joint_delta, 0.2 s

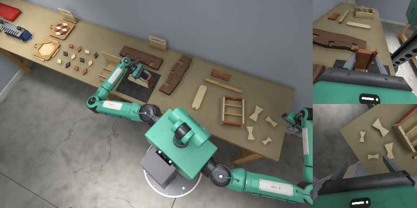R joints 106 62 -95 97 -82 98 -144, 582 -394 1038, 0 0 -100, 0 100 0, 110. L joints 115 123 -115 108 -44 86 -87, 302 516 942, 24 -83 -50, -96 -28 0, 55. Torso joints 580. Base. Camera -128 -94 2204, 23 31 -92, 68 -73 -7

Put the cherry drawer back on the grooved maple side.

R501500500500500501500500 L507502492499495500499490 T499 B500500500
